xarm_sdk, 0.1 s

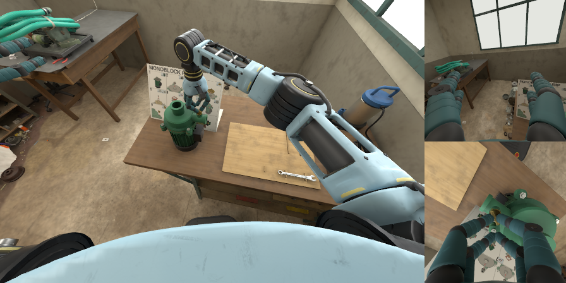R 553 23 265, 0 0 -100, -32 95 0, 2, tips 18 -9 129, 19 9 128, -19 5 130, -19 -6 130. L 477 426 527, 100 4 -7, 3 -99 -14, 112, tips 19 66 131, 19 -66 131, -19 -66 131, -19 66 131. Base. Camera 123 -3 675, 53 -4 -85, -8 -100 0
right.set_servo_cartesian([552.7, 23.2, 264.7, -180.0, -0.3, -161.3])
right.set_gripper_position(17)
right.move_thumb(18.3, -9.2, 128.6)
right.move_index(18.6, 9.3, 128.5)
right.move_middle(-18.6, 4.7, 130.0)
right.move_ring(-18.6, -5.7, 129.7)
left.set_servo_cartesian([477.4, 426.2, 527.1, -117.4, -81.0, -60.6])
left.set_gripper_position(850)
left.move_thumb(18.6, 66.1, 131.0)
left.move_index(18.6, -66.1, 131.0)
left.move_middle(-18.6, -66.1, 131.0)
left.move_ring(-18.6, 66.1, 131.0)
base.move(0.0, 0.0, 0.0)

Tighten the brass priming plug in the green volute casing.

right.set_servo_cartesian([553.1, 12.6, 265.1, -179.9, -0.3, -196.2])
right.set_gripper_position(0)
right.move_thumb(18.4, 0.4, 124.1)
right.move_index(18.6, -5.0, 121.8)
right.move_middle(-18.6, -14.4, 118.5)
right.move_ring(-18.6, 13.3, 118.3)
left.set_servo_cartesian([477.2, 426.2, 527.2, -117.4, -81.0, -60.6])
left.move_index(18.6, -66.2, 131.0)
left.move_middle(-18.6, -66.2, 131.0)
base.move(0.1, 0.1, 0.0)
